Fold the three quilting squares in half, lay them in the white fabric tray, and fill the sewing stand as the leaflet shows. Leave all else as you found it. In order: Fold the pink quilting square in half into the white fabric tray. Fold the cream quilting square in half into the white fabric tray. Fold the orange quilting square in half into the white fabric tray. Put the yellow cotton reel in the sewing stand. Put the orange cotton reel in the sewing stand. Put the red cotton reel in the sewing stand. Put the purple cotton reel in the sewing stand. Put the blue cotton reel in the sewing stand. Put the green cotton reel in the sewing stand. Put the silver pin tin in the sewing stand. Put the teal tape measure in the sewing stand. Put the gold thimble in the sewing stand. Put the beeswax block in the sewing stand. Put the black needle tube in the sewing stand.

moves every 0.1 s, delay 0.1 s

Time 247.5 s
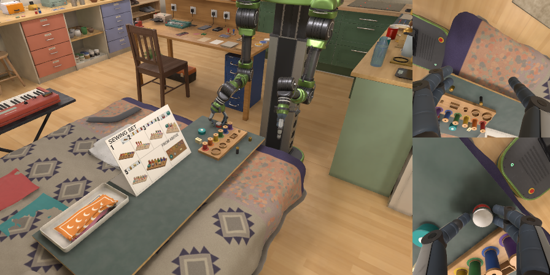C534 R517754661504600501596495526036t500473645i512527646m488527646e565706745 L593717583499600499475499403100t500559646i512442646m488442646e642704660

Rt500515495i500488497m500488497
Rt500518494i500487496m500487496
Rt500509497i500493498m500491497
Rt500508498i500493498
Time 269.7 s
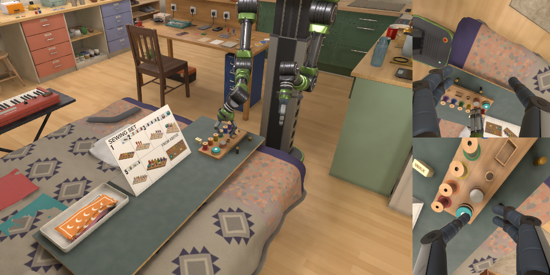C534 R526731598501600499600499509038t500472645i512527646m488527646e555671686 L593697583499600500475499403100t500559646i512442646m488442646e643684660

R536508525501498500500t500497501i500501501m500501501
R537508526501497500500
R538509526
R539511527500497499500
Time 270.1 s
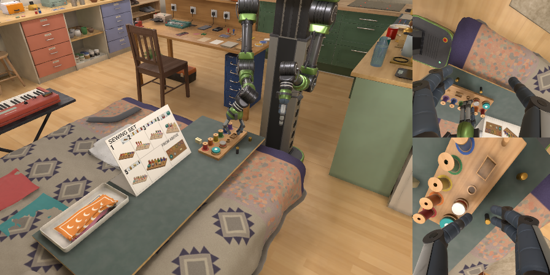C534 R538734606500600500599500512033t500474645i512525647m488525646e560676695 L593697583499600500475499403100t500559646i512442646m488442646e643684660

R540513527500497499500i500501500
R541514527500497499500
R538516525500497499500
R534519523500497499500
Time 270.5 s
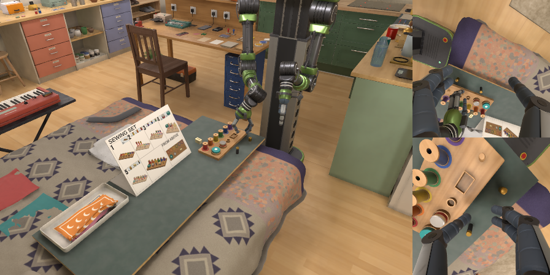C534 R551738614500600500599500515035t500473645i512526647m488525646e564680703 L593697583499600499475499403100t500559646i512442646m488442646e643684660

R526523519
R519527514
R512529510
R507530507500500499500
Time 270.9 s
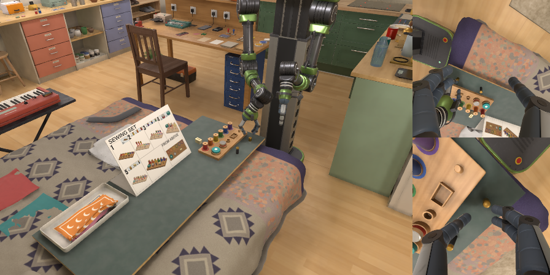C534 R560745621501600500598499518035t500473645i512526647m488526646e566682709 L593697583499600499475499403100t500559646i512442646m488442646e642684660

R504527505
R502522503
R501513502
hold
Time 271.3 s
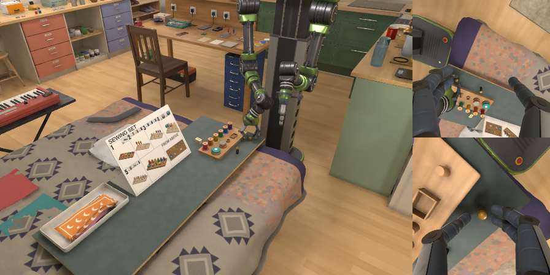C534 R562754622501600500598498518035t500473645i512526647m488526646e566682709 L593697583499600499475499403100t500559646i512442646m488442646e642684660

hold
hold
hold
R499500501t500507500i500491500m500492500
Rt500511500i500488500m500488500
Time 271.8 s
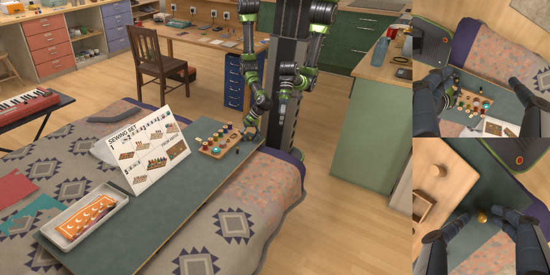C534 R562756622502600500598498518035t500473645i512526647m488525646e566682709 L593697583499600499475499403100t500559646i512442646m488442646e642684660

Rt500511500
R499499501t500506498i500495498m500495498
Rt500502500i500497500m500497500
Rt500504499i500495499m500496499
